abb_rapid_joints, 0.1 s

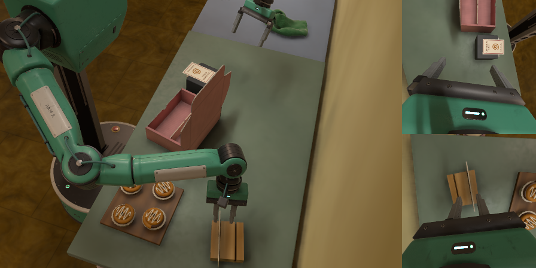R joints 69 30 -69 68 -130 95 100, 754 -304 122, 13 -30 -94, -92 -39 0, 35. L joints 49 57 -33 99 101 -102 114, 545 336 253, -12 -49 -86, -97 23 0, 110. Torso joints 697. Base. Camera 861 -762 1113, -24 56 -79, 89 45 4
T_ROB_R: MoveAbsJ [68.6,29.8,-68.5,67.7,-130.1,95.5,99.9], vmax, fine, tool0;
T_ROB_R: g_MoveTo 34.6;
T_ROB_L: MoveAbsJ [48.5,57.2,-32.9,99.5,101.1,-102.2,113.6], vmax, fine, tool0;
T_ROB_L: g_MoveTo 110.0;
Set_torso [697.4];
Set_base [0.0,0.0,0.0];

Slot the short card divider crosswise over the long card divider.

T_ROB_R: MoveAbsJ [67.9,29.6,-68.9,67.2,-130.8,94.3,100.3], vmax, fine, tool0;
